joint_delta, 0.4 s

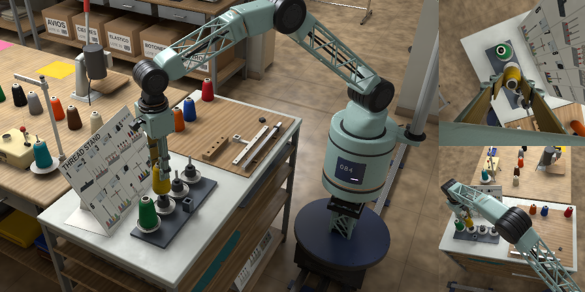R joints 31 45 64 0 70 -3, 842 -495 214, 0 0 -100, -48 -88 0, 52. Torso joints 67. Camera 1784 256 1155, -71 -40 -58, -48 88 0

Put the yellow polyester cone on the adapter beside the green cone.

R500515537500446500490
